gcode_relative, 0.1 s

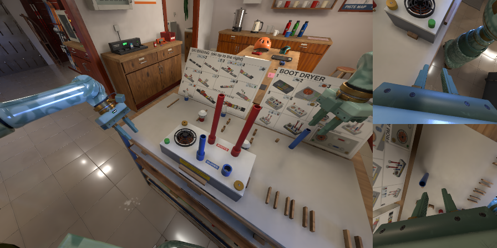R 537 -388 183, -1 2 -100, -99 -16 0, 34. L 452 294 111, -12 -53 -84, -98 21 0, 32. Base. Camera 157 14 493, 71 12 -70, 17 -98 0

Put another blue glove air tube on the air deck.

T1 G91 G1 X11.5 Y-4.8 Z-4.0 A0.0 B-0.1 C-1.2 S34.1
